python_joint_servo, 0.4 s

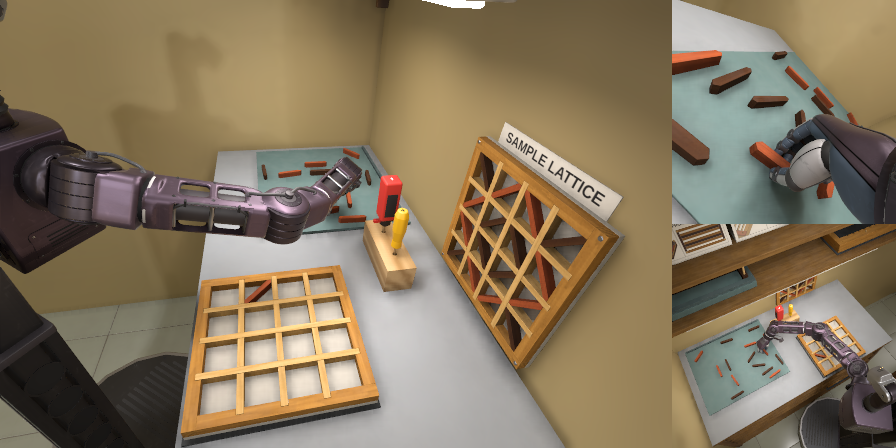R joints 63 54 -65 61 104 -60 -52, 574 -330 25, 0 0 -100, 68 73 0, 8, tips 12 29 105, 21 49 105, 5 50 105, -8 34 52, -17 33 46. Torso joints 633. Base. Camera -169 -704 614, 72 33 -61, 45 -89 5
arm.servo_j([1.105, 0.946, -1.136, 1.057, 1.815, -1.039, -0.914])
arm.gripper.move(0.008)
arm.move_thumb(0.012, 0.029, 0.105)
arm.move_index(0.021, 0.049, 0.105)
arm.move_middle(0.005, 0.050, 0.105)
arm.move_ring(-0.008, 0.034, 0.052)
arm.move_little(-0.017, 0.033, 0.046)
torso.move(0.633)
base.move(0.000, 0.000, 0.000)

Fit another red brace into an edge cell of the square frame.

arm.servo_j([1.164, 0.990, -1.173, 1.116, 1.829, -1.060, -0.864])
arm.gripper.move(0.000)
arm.move_thumb(0.013, 0.037, 0.102)
arm.move_index(0.020, 0.044, 0.104)
arm.move_middle(0.006, 0.046, 0.104)
arm.move_ring(-0.008, 0.035, 0.049)
arm.move_little(-0.017, 0.033, 0.045)
